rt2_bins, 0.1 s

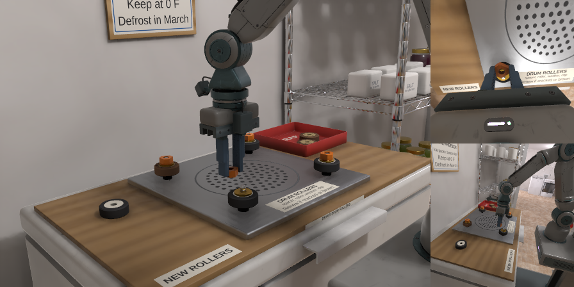R 451 130 104, 1 0 -100, 0 -100 0, 26. Camera -137 674 381, 73 -63 -27, -66 -75 -4

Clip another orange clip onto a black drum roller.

0 121 128 127 128 128 128 255
